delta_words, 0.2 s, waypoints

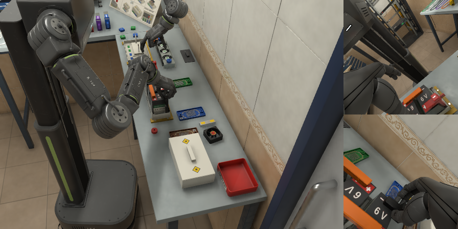R -19 867 1009, 0 100 0, 97 0 24, 13, tips 13 27 104, 20 52 105, 5 52 105, -9 36 47, -18 35 43. L -72 758 1202, 0 100 0, 97 0 24, 81, tips 12 11 103, 20 -89 104, 6 -90 105, -8 -34 55, -18 -33 50. Base. Camera 1886, 0 69 72, 100 -1 0

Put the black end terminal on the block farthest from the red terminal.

R right 1 up 14 near 5 open 4t500499500i500503500m500503500r500500500l500500500 L right 0t500500500i500500500m500500500l501500499 B500500500
